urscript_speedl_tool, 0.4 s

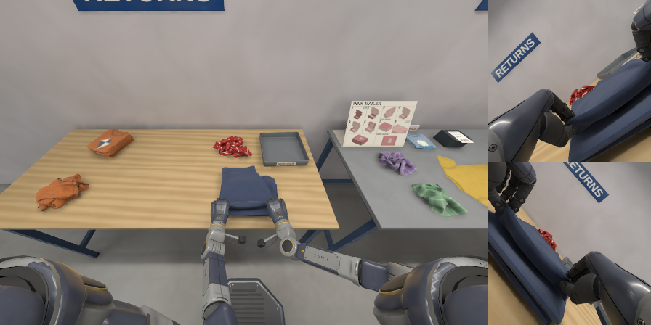R 126 721 365, 3 75 66, -29 -63 72, 0, tips 24 42 123, 21 57 127, 4 48 126, -12 47 122, -28 49 109. L -85 716 363, 2 75 67, -6 67 -74, 3, tips 14 -33 123, 22 -51 126, 4 -51 127, -14 -49 122, -28 -49 109. Base. Head 0 49. Camera 1608, 0 75 66, 100 0 0

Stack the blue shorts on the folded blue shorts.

speedl(in_tool([0.002, -0.005, 0.000, -0.02, 0.00, 0.00]), a=5) # right
rq_move(255) # right
set_thumb([0.000, 0.000, 0.000]) # right
set_index([0.000, 0.000, 0.000]) # right
set_middle([0.000, 0.000, 0.000]) # right
set_ring([0.000, 0.000, 0.000]) # right
set_little([0.000, 0.000, 0.000]) # right
speedl(in_tool([0.000, 0.005, 0.000, 0.02, 0.00, 0.00]), a=5) # left
rq_move(255) # left
set_thumb([0.000, 0.000, 0.000]) # left
set_index([0.000, 0.000, 0.000]) # left
set_middle([0.000, 0.000, 0.000]) # left
set_ring([0.000, 0.000, 0.000]) # left
set_little([0.000, 0.000, 0.000]) # left
set_base([0.000, 0.000, 0.000])
set_head([0.00, 0.00])
